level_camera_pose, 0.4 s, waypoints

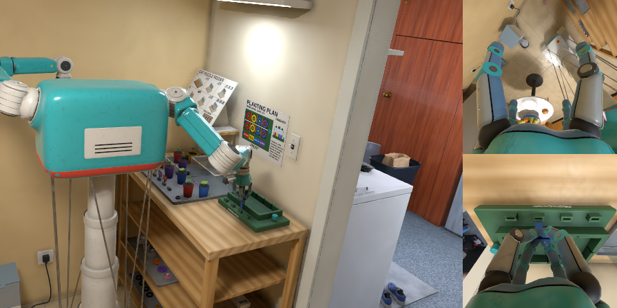R 141 774 1682, 11 99 5, 20 -7 98, 3, tips 0 -8 123, 8 0 124, 0 8 123, -8 0 123. L -672 507 1762, 0 100 0, 85 0 53, 126, tips 0 73 123, 73 0 123, 0 -73 123, -73 0 123. Base. Camera 872, 4 32 95, 99 -12 0
R535694670511599505520493598003t500500500i500500500m500500500r500500500 L332627691500600500585500553126t500500500i500500500m500500500r500500500 B500500500

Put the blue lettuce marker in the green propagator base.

R535695670504600503519496598000t500510494i482501489m500484490r517501490
